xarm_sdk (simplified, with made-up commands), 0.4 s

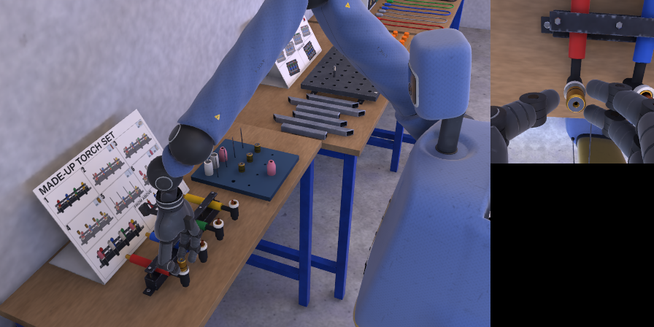R 551 308 89, 0 -1 -100, 8 -100 1, 27, tips 0 -25 176, 15 24 178, -15 24 178. Base. Camera -79 963 998, 45 -68 -58, -86 -52 -5
arm.set_servo_cartesian([550.7, 307.5, 88.8, 179.5, -0.1, 4.9])
arm.set_gripper_position(151)
arm.move_thumb(0.0, -25.3, 176.4)
arm.move_index(15.2, 24.2, 178.1)
arm.move_middle(-15.2, 24.3, 178.0)
base.move(0.0, 0.0, 0.0)

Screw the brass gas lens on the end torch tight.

arm.set_servo_cartesian([549.3, 305.5, 88.9, 179.8, 0.0, 45.8])
arm.move_thumb(0.0, -25.5, 176.3)
arm.move_index(15.2, 24.4, 178.1)
arm.move_middle(-15.2, 24.4, 178.0)
